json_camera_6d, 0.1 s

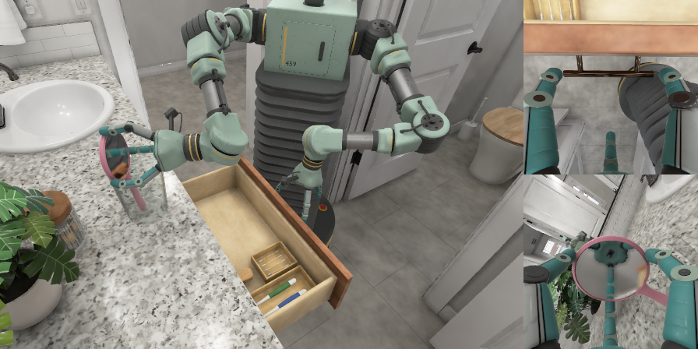R -310 -42 670, -99 10 4, 10 74 67, 108, tips 0 -63 147, 55 30 147, -53 29 147. L 123 88 999, -16 78 60, -88 -39 27, 142, tips 0 82 147, 71 -41 147, -71 -41 147. Camera 1516, 4 -74 -67
{"right": {"position": [-0.310, -0.042, 0.670], "rotation": [-0.042, -0.670, 0.741, 0.100, 0.735, 0.670], "gripper": 0.108, "thumb": [0.000, -0.063, 0.147], "index": [0.055, 0.030, 0.147], "middle": [-0.053, 0.029, 0.147]}, "left": {"position": [0.123, 0.088, 0.999], "rotation": [-0.447, 0.486, -0.751, -0.880, -0.390, 0.271], "gripper": 0.142, "thumb": [0.000, 0.082, 0.147], "index": [0.071, -0.041, 0.147], "middle": [-0.071, -0.041, 0.147]}}

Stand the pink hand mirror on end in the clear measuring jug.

{"right": {"position": [-0.311, -0.037, 0.675], "rotation": [-0.041, -0.673, 0.739, 0.093, 0.733, 0.673], "gripper": 0.093, "thumb": [0.000, -0.048, 0.148], "index": [0.028, 0.017, 0.146], "middle": [-0.028, 0.018, 0.145]}, "left": {"position": [0.123, 0.088, 0.999], "rotation": [-0.447, 0.486, -0.751, -0.880, -0.390, 0.271], "gripper": 0.142, "thumb": [0.000, 0.082, 0.147], "index": [0.071, -0.041, 0.147], "middle": [-0.071, -0.041, 0.147]}}
